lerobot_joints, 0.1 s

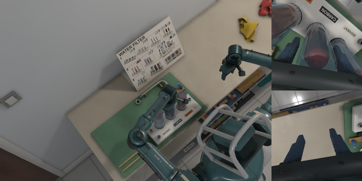R joints 103 78 -82 116 102 -107 40, 361 -360 1063, 0 0 -100, 0 100 0, 54. L joints 102 9 -102 86 103 -81 96, 451 -22 965, 0 0 -100, -37 93 0, 71. Torso joints 381. Base. Camera -39 374 2393, 44 -20 -88, -62 -78 -13
{"right_j1.pos": 102.8, "right_j2.pos": 78.3, "right_j3.pos": -81.6, "right_j4.pos": 116.5, "right_j5.pos": 101.8, "right_j6.pos": -107.3, "right_j7.pos": 40.1, "right_grip.pos": 49, "left_j1.pos": 102.0, "left_j2.pos": 9.1, "left_j3.pos": -102.1, "left_j4.pos": 85.8, "left_j5.pos": 102.9, "left_j6.pos": -81.1, "left_j7.pos": 96.3, "left_grip.pos": 64, "t1.pos": 380.6, "forward.pos": 0.0, "left.pos": 0.0, "turn_left.pos": 0.0}

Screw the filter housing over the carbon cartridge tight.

{"right_j1.pos": 102.7, "right_j2.pos": 78.3, "right_j3.pos": -81.6, "right_j4.pos": 116.5, "right_j5.pos": 101.8, "right_j6.pos": -107.3, "right_j7.pos": 40.0, "right_grip.pos": 49, "left_j1.pos": 102.0, "left_j2.pos": 9.1, "left_j3.pos": -102.0, "left_j4.pos": 85.8, "left_j5.pos": 102.8, "left_j6.pos": -81.2, "left_j7.pos": 96.1, "left_grip.pos": 28, "t1.pos": 380.6, "forward.pos": -0.1, "left.pos": 0.2, "turn_left.pos": 0.0}
